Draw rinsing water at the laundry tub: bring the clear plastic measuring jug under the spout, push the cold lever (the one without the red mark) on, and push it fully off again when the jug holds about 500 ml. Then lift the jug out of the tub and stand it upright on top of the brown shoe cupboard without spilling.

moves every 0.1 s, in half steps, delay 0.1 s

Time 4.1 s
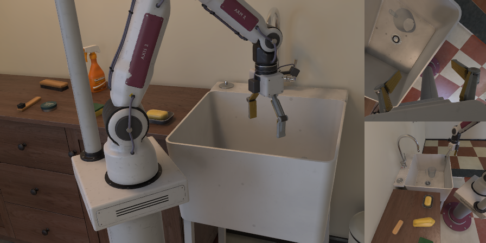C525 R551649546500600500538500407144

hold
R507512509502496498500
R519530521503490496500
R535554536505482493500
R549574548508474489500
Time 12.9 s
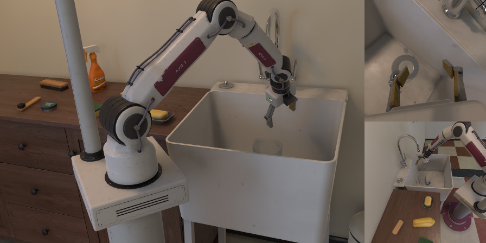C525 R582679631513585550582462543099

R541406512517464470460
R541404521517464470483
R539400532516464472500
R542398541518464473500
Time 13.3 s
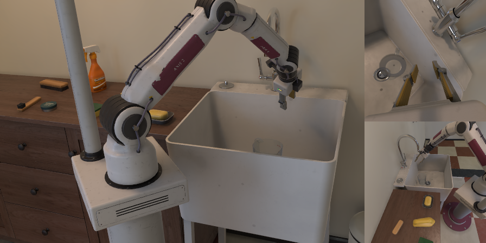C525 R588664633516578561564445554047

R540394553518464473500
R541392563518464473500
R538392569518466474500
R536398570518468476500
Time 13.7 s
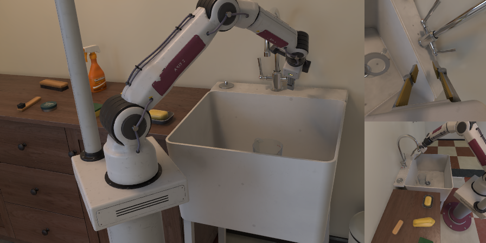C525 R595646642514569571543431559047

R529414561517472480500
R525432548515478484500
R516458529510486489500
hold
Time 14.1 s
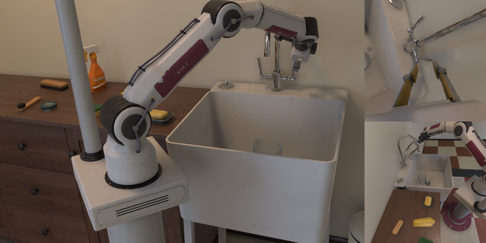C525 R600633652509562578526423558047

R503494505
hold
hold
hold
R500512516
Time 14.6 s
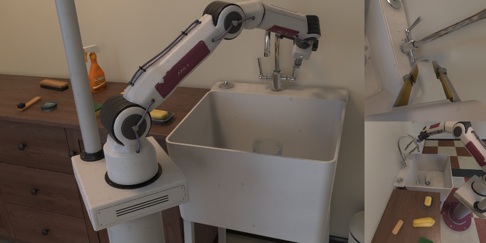C525 R601631653509560579524421557047

R501524533
R502538551
R506542556
R506540552
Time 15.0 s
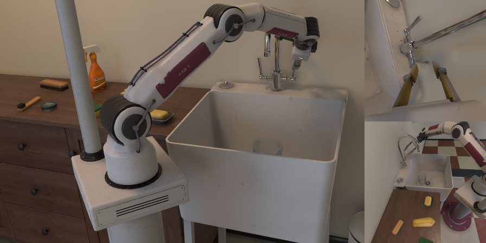C525 R601634657509560579524422557047

R506532541
R502518527
hold
hold
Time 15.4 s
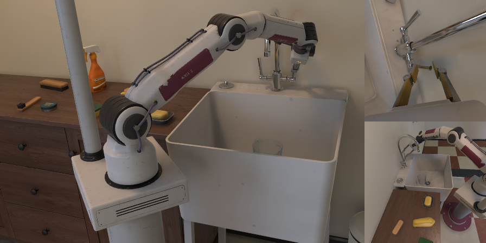C525 R601640664509560579524422557047

hold
R500500500
hold
R497502491
R490506476496500501500
R482512457493500503500
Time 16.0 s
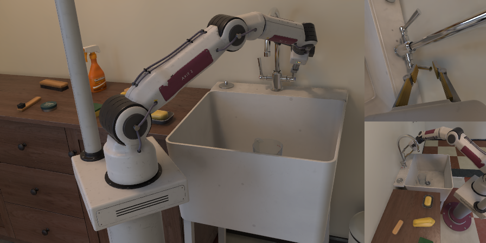C525 R601640664509560579524421557047

R475518439487500506500
R471530429485500508500
R469544424480500509500
R472552433480500509500
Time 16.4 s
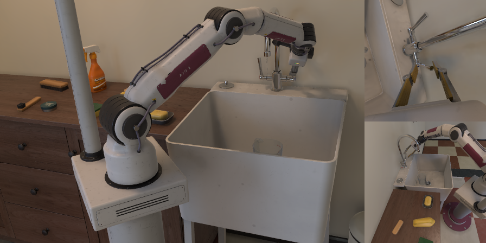C525 R598641657508564577525424560048

R478554448481500507500
R485544465485500506500
R491530480
R495518491
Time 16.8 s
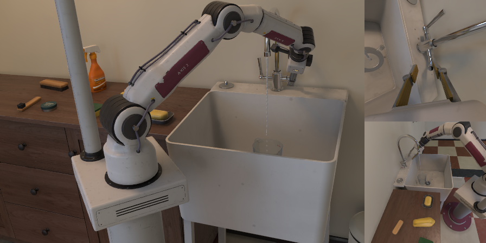C525 R594648648506570571528431567048

hold
hold
hold
hold
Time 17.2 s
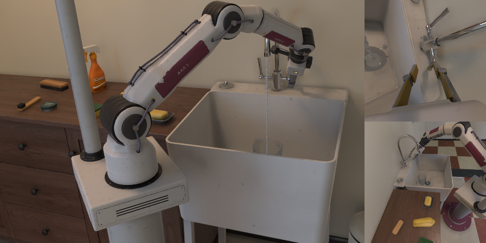C525 R594649647505572570528432568048

hold
R498508500498500502500
hold
hold
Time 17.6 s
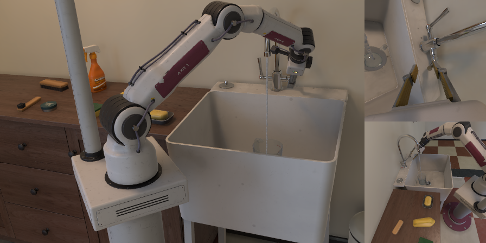C525 R594649647505572569528432568048

hold
hold
hold
hold
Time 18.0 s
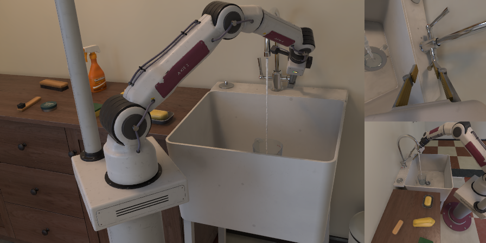C525 R594649647505572569528432568048

hold
hold
hold
hold
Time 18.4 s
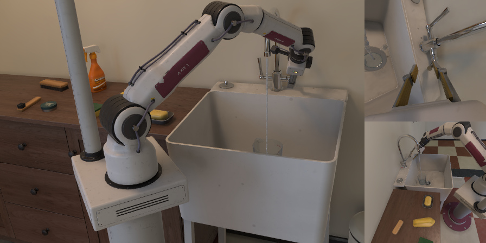C525 R594649647505572569528432568048

hold
hold
hold
hold
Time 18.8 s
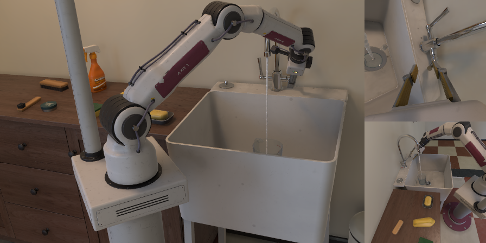C525 R594649647505572569528432568048

hold
hold
hold
hold
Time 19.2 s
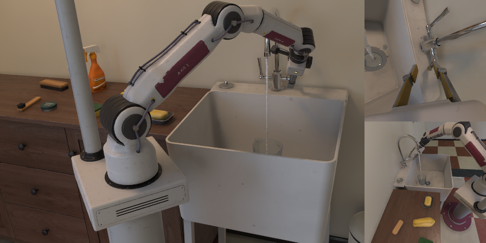C525 R594649647505572569528432568048

hold
hold
hold
hold
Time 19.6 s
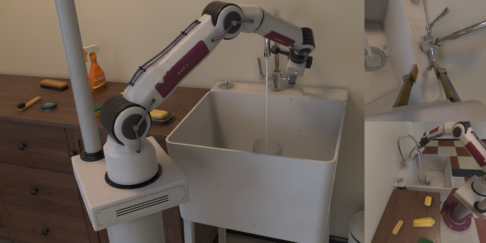C525 R594649647505572569528432568048

hold
hold
hold
hold
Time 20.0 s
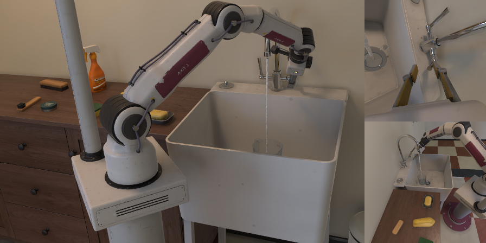C525 R594649647505572569528432568048

hold
hold
hold
hold
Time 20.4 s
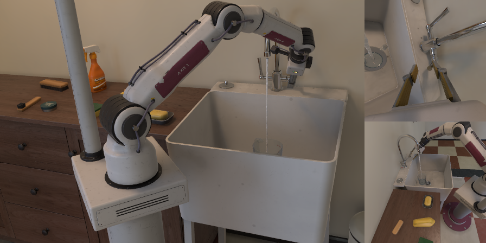C525 R594649647505572569528432568047

hold
hold
hold
hold
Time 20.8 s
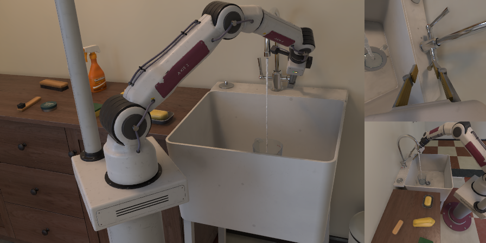C525 R594649647505572569528432568047

hold
hold
hold
hold
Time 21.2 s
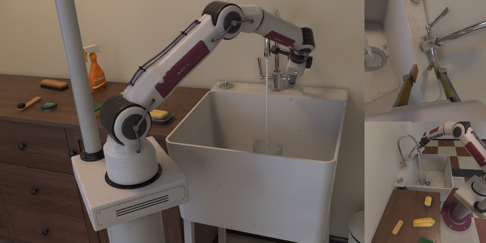C525 R594649647505572569528432568047

hold
hold
hold
hold
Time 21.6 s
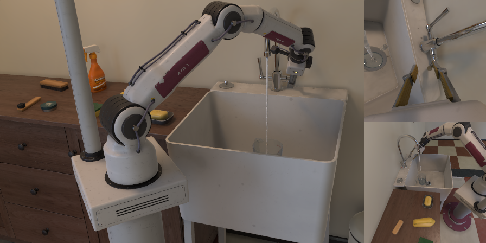C525 R594649647505572569528432568047

hold
hold
hold
hold
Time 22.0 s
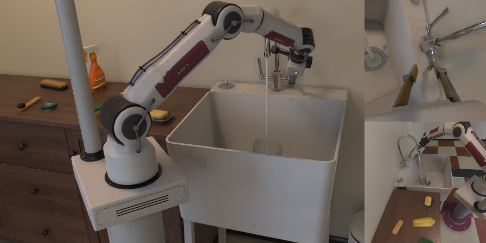C525 R594649647505572569528432568047

hold
hold
hold
hold
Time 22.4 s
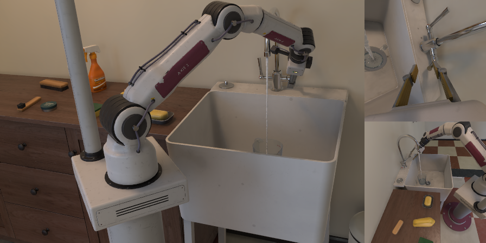C525 R594649647505572569528432568047

hold
hold
hold
hold
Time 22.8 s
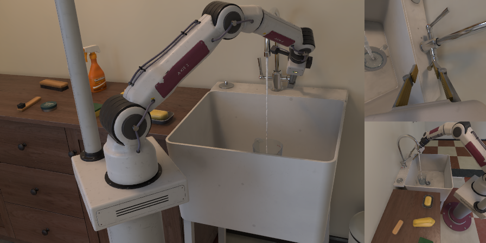C525 R594649647505572569528432568047

hold
hold
hold
hold
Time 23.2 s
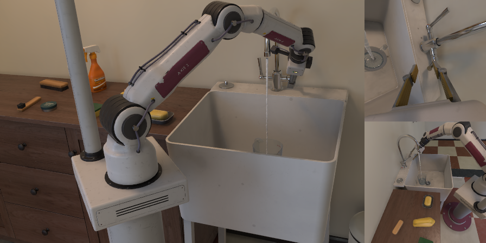C525 R594649647505572569528432568047

hold
hold
hold
hold
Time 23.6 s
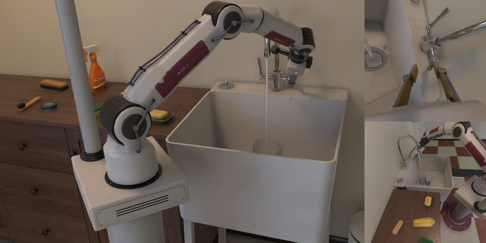C525 R594649647505572569528432568047

hold
hold
hold
hold
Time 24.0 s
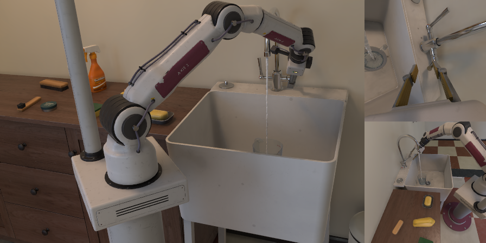C525 R594649647505572569528432568047

hold
hold
hold
hold
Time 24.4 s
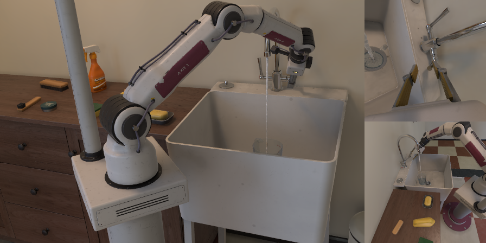C525 R594649647505572569528432568047

hold
hold
hold
hold
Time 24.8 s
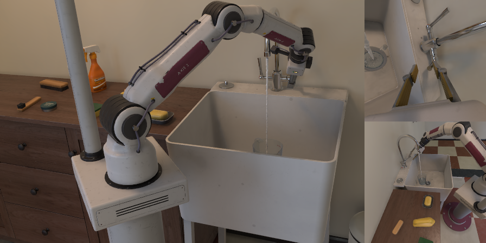C525 R594649647505572569528432568047

hold
hold
hold
hold
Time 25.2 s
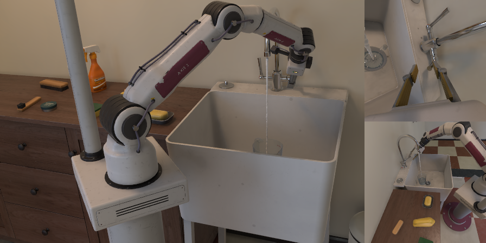C525 R594649647505572569528432568047

hold
hold
R507488517500500500500
R515466537502500500500
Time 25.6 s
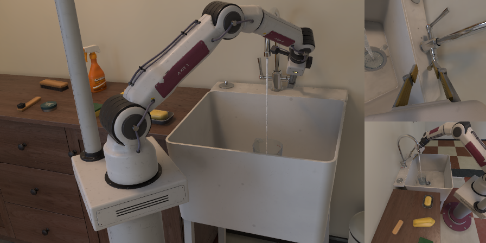C525 R594649647505572569528432568047

R523444558507500497500
R528436567511500496500
R531448576517500493500
R534460582522500491500
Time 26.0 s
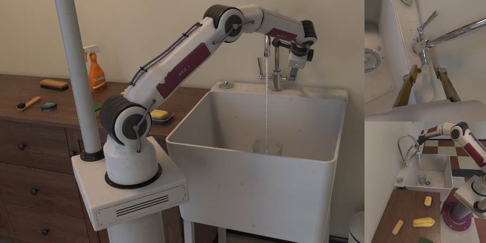C525 R597643653506570571528431566047

R531484576522500491500
R525500561517500493500
R514508539
hold
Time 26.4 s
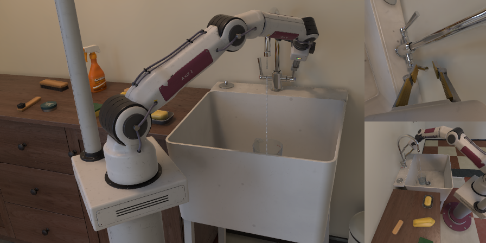C525 R602638665508563578525423559047

hold
hold
R502492502
R499474482
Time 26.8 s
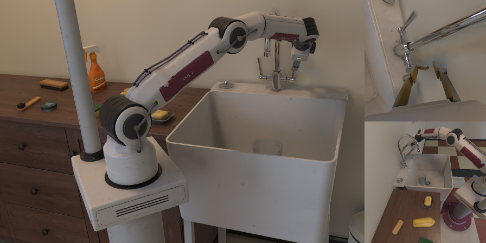C525 R602638665508562578524423559048

R498458449
R497456418502502500500
R493484404497506506500
R484514408490510513500
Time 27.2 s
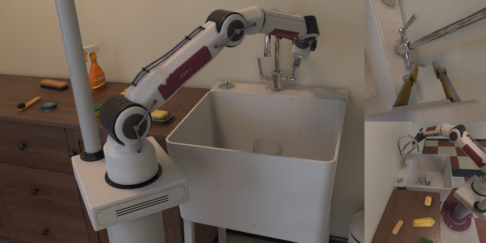C525 R602633659509561579524422557047

R472552419483514520500
R460576433478518527504
R452596442473520530500
R446602447473522532535
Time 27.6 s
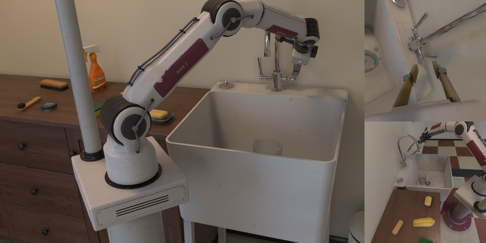C525 R598638645509567574535429560047

R445608449471524532500
R444608447473524532540
R443610449473526532540
R443612451475526532540
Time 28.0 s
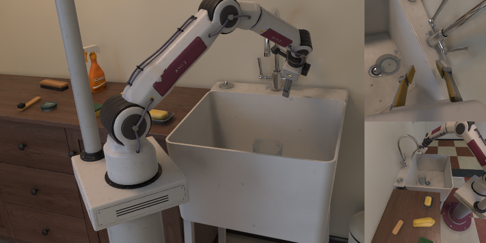C525 R589655637505578562555446564081

R444616457475526532540
R445620461477526533535
R446622467477526533500
R449624474477526533500
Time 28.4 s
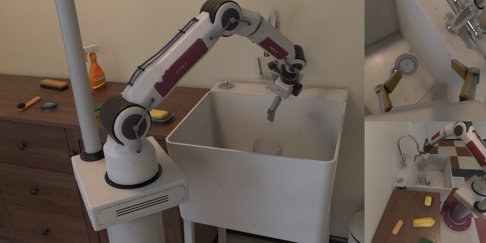C525 R580674629498586551572467560144

R454622483479526533500
R457618487479524531500
R465602492484520528500
R472582498486514522500
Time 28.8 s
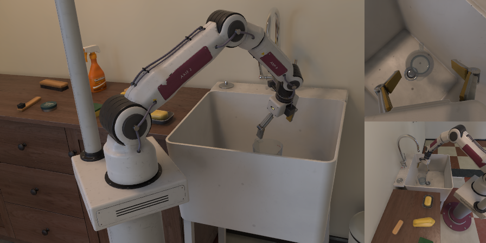C525 R573694625488590541585488551144

R484550500492510513500
hold
R498508500
hold
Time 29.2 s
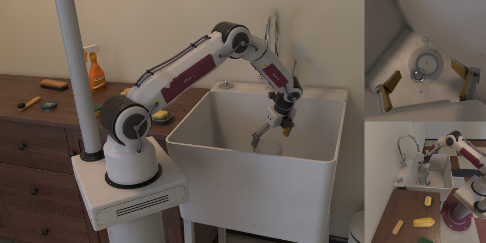C525 R569705625481591536589500546144

hold
hold
R495518507
R490540515
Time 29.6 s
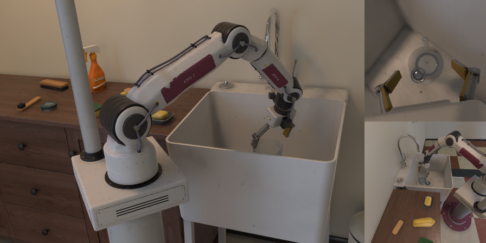C525 R569705625482591536589500545144

R484564524
R484574528
R486568528
R488556522
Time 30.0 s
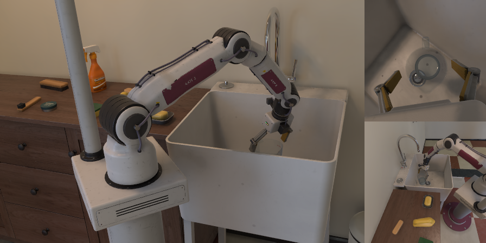C525 R567713628481591536589500546144

R492534513
hold
hold
R500500500500500500460
